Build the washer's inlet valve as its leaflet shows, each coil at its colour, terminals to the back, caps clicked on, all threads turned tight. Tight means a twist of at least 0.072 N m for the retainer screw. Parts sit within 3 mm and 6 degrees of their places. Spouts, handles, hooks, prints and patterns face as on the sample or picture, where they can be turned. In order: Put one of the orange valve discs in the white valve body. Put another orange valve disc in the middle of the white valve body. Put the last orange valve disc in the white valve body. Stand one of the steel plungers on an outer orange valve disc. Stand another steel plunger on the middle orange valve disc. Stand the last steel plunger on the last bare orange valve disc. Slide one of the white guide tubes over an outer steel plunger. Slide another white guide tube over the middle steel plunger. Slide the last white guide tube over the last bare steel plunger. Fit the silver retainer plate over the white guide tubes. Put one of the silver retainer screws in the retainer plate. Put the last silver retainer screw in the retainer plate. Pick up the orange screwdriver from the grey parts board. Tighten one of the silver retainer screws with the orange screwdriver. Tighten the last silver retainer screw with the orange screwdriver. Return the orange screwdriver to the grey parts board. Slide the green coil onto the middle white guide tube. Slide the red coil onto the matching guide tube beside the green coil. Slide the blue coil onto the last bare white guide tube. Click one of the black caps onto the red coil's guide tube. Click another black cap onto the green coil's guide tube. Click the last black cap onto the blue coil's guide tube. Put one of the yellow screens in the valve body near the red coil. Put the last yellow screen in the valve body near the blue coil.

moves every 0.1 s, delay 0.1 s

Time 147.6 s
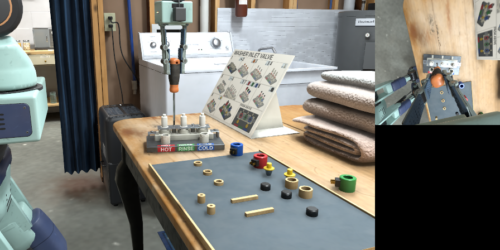C514 R489527528499600501590500545032e462420452

R500494500500485500500e514507490
R501496500500474500500e520511489
R501499501500458500500
R501500502500447500500
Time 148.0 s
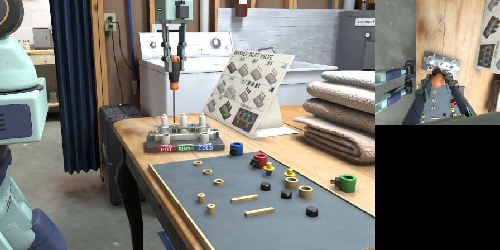C514 R490525528499600501565500576032e469423447

R500500503500443500500
R500501503500442500500
R500501502500442500500
R500500501501441500500
